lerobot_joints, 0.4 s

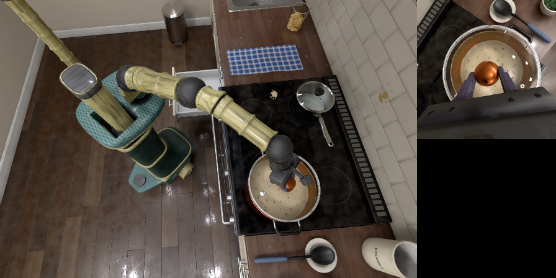R joints 82 59 -10 38 9 56 -2, 128 -765 1122, 3 -46 -89, -100 -7 0, 49. Torso joints 742. Camera -132 -643 1864, 26 26 -93, 65 -76 -3
{"j1.pos": 81.9, "j2.pos": 58.9, "j3.pos": -9.6, "j4.pos": 38.3, "j5.pos": 9.4, "j6.pos": 55.8, "j7.pos": -2.3, "grip.pos": 45, "t1.pos": 742.1}

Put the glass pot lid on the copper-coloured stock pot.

{"j1.pos": 82.0, "j2.pos": 59.2, "j3.pos": -9.5, "j4.pos": 39.2, "j5.pos": 9.5, "j6.pos": 54.5, "j7.pos": -2.6, "grip.pos": 36, "t1.pos": 742.3}
